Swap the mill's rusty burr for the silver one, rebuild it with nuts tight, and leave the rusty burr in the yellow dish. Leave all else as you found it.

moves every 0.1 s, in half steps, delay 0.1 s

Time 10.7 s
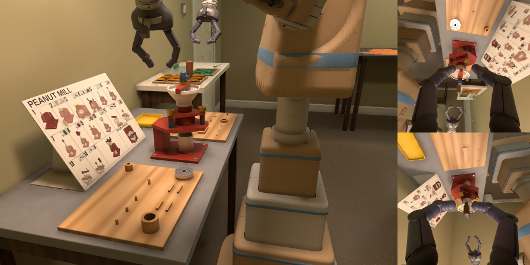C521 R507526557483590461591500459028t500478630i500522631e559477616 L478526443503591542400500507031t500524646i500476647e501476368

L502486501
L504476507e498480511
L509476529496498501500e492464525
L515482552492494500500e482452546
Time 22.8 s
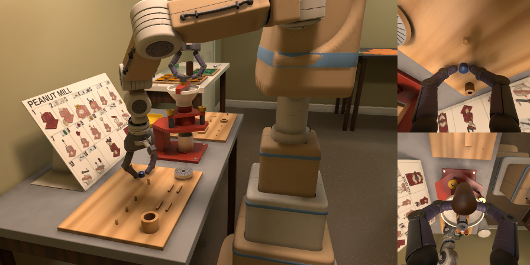C521 R492551512499600493597500475028t500478630i500522631e523461559 L457609453493599514421503438031t500524646i500477646e483503407

R504498501 L505458495t500499500i500501500
L505464495t500496500
R502498501500498500500 L506476499
L504486501
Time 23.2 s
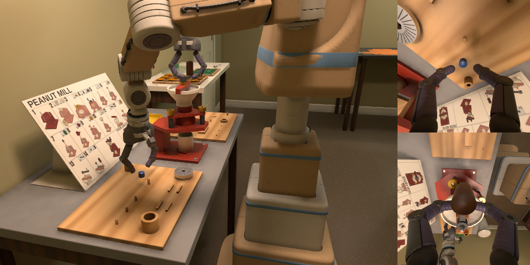C521 R492551512499600493597500475028t500478630i500522631e523461559 L457602452493599514421503438033t500525646i500476647e483499404

L502492501
hold
hold
hold
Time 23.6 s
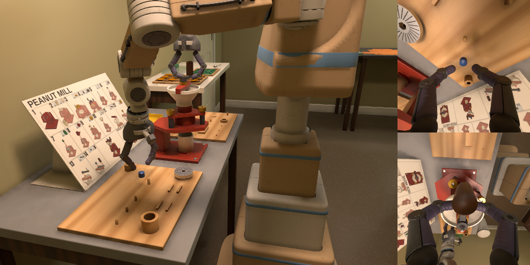C521 R492551512499600493597500476028t500478630i500522631e523461559 L457601452493599514421503438031t500524646i500476647e483498404

hold
L503498503
R503498503 L503496505
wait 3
Rt500505500i500495500
hold
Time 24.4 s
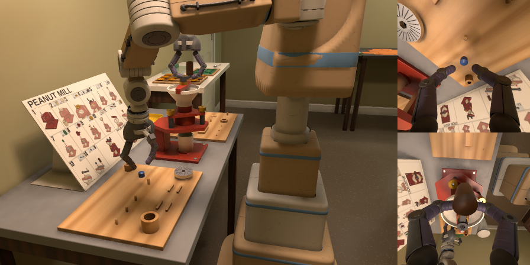C521 R492551512499600493597500476028t500478630i500522631e523461559 L457601453493599514421503438031t500524646i500476647e483498404

Ri500495500
Rt500503500i500495500
Ri500495500
Rt500502500i500495500
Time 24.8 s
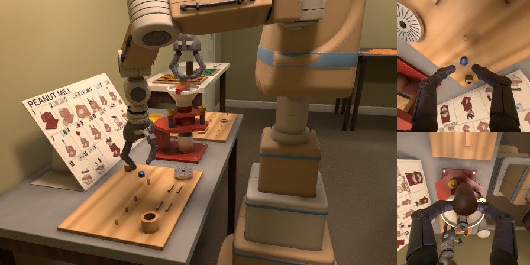C521 R492551512499600493597500476016t500483630i500516631e523461559 L457601453493599514421503438031t500524646i500476647e483498404

Rt500503500i500495500
Rt500504500i500495500
Rt500500499i500498498
Rt500502498i500493496
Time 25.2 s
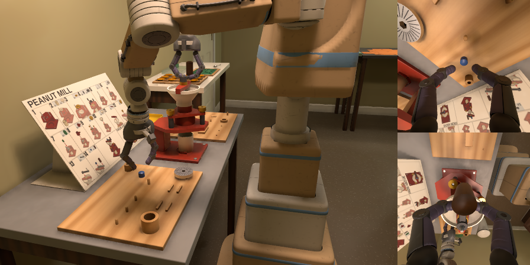C521 R492551512499600493597500476011t500485630i500512632e523461559 L457601453493599514421503438031t500524646i500476647e483498404

Rt500505496i500489493
Rt500507496i500488493
R504492501t500508496i500488494
R504484501
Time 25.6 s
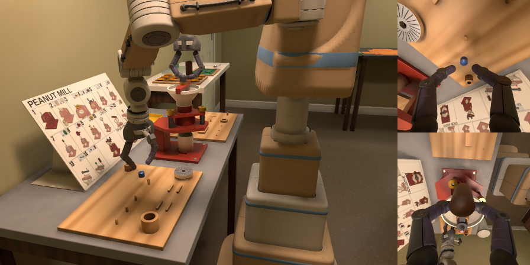C521 R492551512499600493597500476009t500485629i500510630e523461559 L457601453493599514421503438031t500524646i500476647e483498404

R503474503
R503462503
R502456501
R504458501e515474494
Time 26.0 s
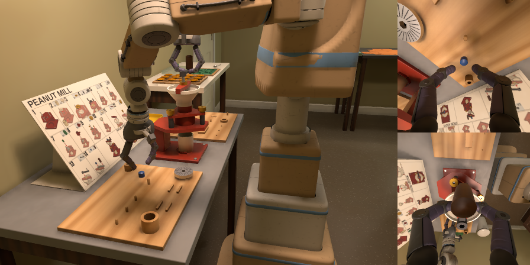C521 R492544512499600493597500476009t500485629i500511630e525457559 L457601453493599514421503438031t500524646i500476647e483498404

R504470501
R504484501
hold
R502498501
